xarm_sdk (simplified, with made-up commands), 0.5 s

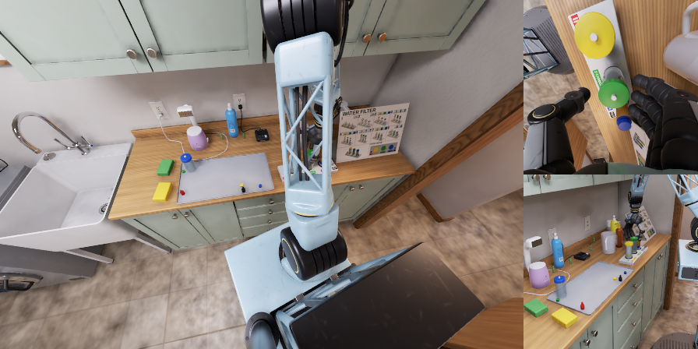R 467 -327 1055, -1 -1 -100, 86 -52 -1, 72, tips 0 -48 176, 30 45 178, 0 47 178, -30 46 178. Camera 6 173 1732, 53 -24 -81, -41 -91 0
arm.set_servo_cartesian([467.2, -327.0, 1054.9, -179.5, 0.7, 59.0])
arm.set_gripper_position(400)
arm.move_thumb(0.0, -48.2, 176.0)
arm.move_index(30.3, 45.5, 178.0)
arm.move_middle(0.0, 46.8, 178.2)
arm.move_ring(-30.3, 45.6, 178.1)

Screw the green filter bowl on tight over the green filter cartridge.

arm.set_servo_cartesian([467.2, -331.6, 1055.0, -179.4, -0.2, 113.5])
arm.set_gripper_position(401)
arm.move_thumb(0.0, -48.9, 176.0)
arm.move_index(30.3, 45.4, 177.8)
arm.move_middle(0.0, 46.3, 178.2)
